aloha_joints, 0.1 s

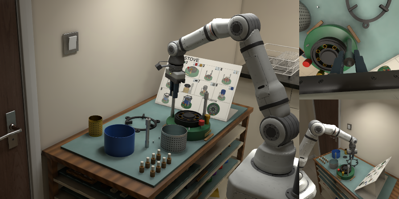R joints 15 27 94 0 60 -74, 595 -139 179, 0 0 -100, 86 -51 0, 21. Torso joints 508. Base. Camera -226 1359 815, 50 -79 -36, -83 -55 5
[0.255, 0.467, 1.636, -0.003, 1.039, -1.286, 0.19, 0.508, 0.000, 0.000, 0.000]

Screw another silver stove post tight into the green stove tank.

[0.257, 0.464, 1.642, -0.002, 1.037, -0.827, 0.11, 0.508, 0.000, 0.000, 0.000]
